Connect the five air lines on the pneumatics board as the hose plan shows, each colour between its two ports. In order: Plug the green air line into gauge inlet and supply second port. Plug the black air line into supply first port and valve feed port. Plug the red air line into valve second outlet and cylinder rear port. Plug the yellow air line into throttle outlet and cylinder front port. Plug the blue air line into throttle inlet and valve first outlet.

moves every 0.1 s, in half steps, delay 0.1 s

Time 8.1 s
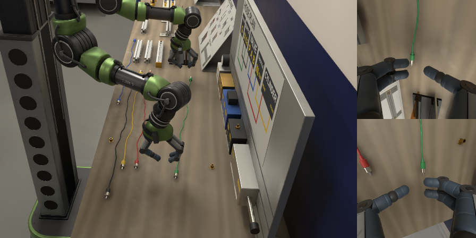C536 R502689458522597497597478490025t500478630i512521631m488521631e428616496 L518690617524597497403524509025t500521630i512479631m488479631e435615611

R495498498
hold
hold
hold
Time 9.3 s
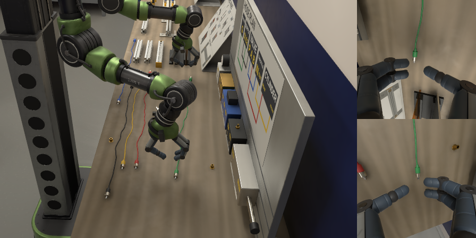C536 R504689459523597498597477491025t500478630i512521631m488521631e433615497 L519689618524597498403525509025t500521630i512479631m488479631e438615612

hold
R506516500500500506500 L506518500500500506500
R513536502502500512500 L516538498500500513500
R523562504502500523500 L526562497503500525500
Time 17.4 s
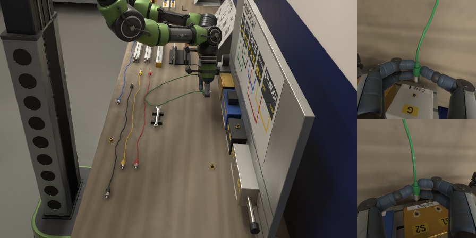C536 R536689559499597523492477597008t500486628i512511630m488511630e463605523 L536689594499597477506523597008t500514628i512489630m488489630e452612606

R529498498499500498500 L532496495
R537498497 L540496494
R533498498 L537496495
R525498499 L526498497
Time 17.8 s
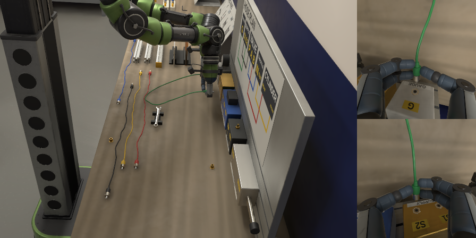C536 R540689559499597523492477597008t500486628i512511630m488511630e468602524 L540689594499597477506523597008t500514628i512489630m488489630e457610605

R515498499 L516498498501500497500
hold
hold
hold
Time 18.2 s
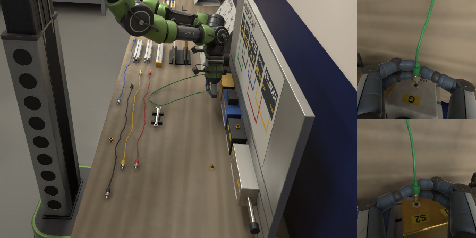C536 R543689559499597523492477597008t500486628i512511630m488511630e470601525 L543689594500597477506523597008t500514628i512489630m488489630e459609605

hold
hold
R500498500
R504498499 L502498499
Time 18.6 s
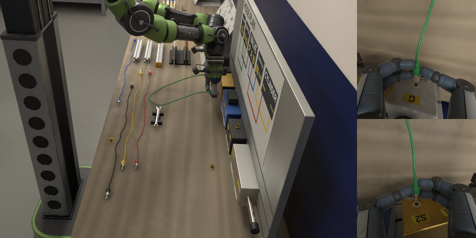C536 R543689559499597523492477597008t500486628i512511630m488511630e470601525 L543689594500597477506523597008t500514628i512489630m488489630e459609605

R513496500 L510498498500498500500
R516496498502500499500 L516498498
hold
hold
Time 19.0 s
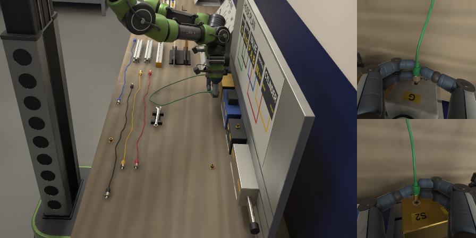C536 R544689559499597523492477597008t500486628i512511630m488511630e472599526 L544689594500597477506523597008t500514628i512489630m488489630e461608604

R502498499i500496498m500496499
Rt500506497i500495497m500496498
hold
L500498500
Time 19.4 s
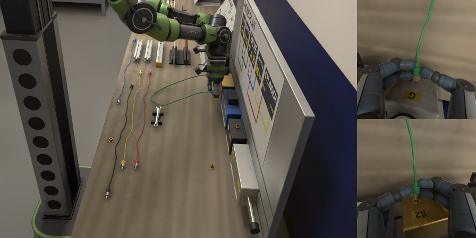C536 R545689559499597523492477597008t500486628i512511630m488511630e472599526 L545689593500597477505523597008t500514628i512489630m488489630e462608604

hold
hold
R502498499499500498500t500507496i500494497m500494497 L502498499t500493497i500505498m500507497
R506498498t500512493i500491495m500491496 L506498500t500489494i500509496m500510495
R508498499499498498500t500513492i500490495m500490495 L508496499t500488492i500510495m500511494
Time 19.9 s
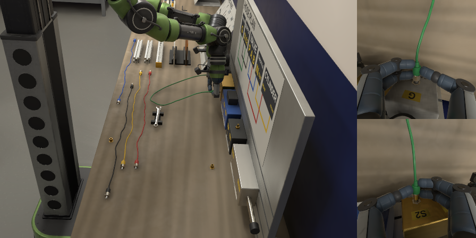C536 R545689559500597523492477597007t500487628i512511630m488511630e472599526 L545689594500597477505523597007t500513628i512489630m488489630e462608604

R512496498t500513492i500489494 L513496500
R516496498m500489494 L516496498t500488493m500511494
R519496499 L519496499
R523496500 L523496498
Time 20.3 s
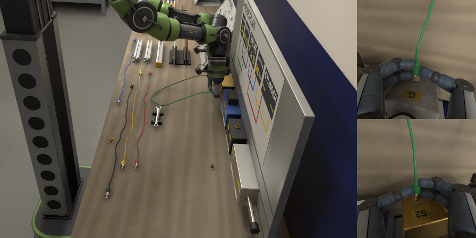C536 R545689559500597523491477597006t500487628i512511630m488511630e473598526 L545689594500597477505523597006t500512627i512489630m488489630e463608604

R523496500 L525496499
R528496500 L527496499
R530496500 L530496500
R532496499 L532496499
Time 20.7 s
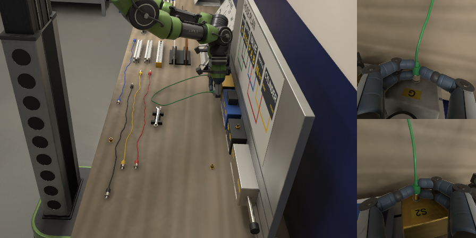C536 R546689559499597523491477597006t500487628i512511630m488511630e475597527 L546689594499597477505523597006t500512627i512489630m488489630e465607604

R527498499 L530496500
L525496499
R523496500
R517496500 L516496498
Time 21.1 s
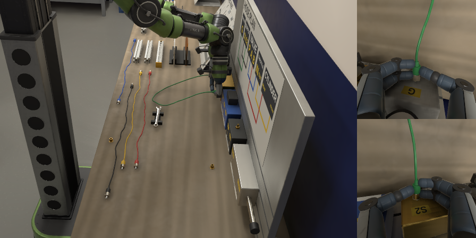C536 R547689559500597523491477597006t500488627i512511630m488511630e477595528 L547689594499597477506523597006t500512628i512489630m488489630e467606604

R506496500 L506496500
R498498501 L499498498
R493498498 L493498498
R493498498 L493498498
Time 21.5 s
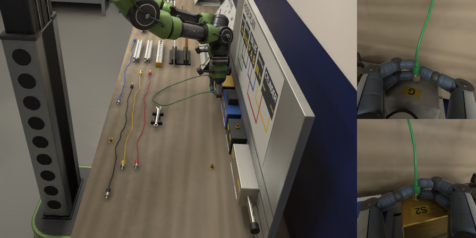C536 R547689559500597523491477597006t500488627i512511630m488511630e476597527 L547689594500597477506523597006t500512628i512489630m488489630e465607604

R493498498
hold
hold
hold
